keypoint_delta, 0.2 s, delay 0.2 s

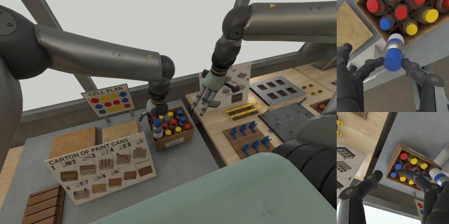R 185 429 404, 0 100 0, -65 0 -76, 37, tips 0 -28 145, 23 102 129, 0 26 147, -23 100 132. L -56 515 339, -10 99 -3, 93 9 -37, 28, tips 0 24 144, 23 -78 145, 0 -22 146, -23 -78 145. Base. Camera 804, 0 79 61, 100 0 0

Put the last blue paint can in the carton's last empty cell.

R500500500497500497503500504t500500500i500500500m500500500r500503497 L500576500486499506514501495t500488496i500500500m500518494r500499500 B500500500
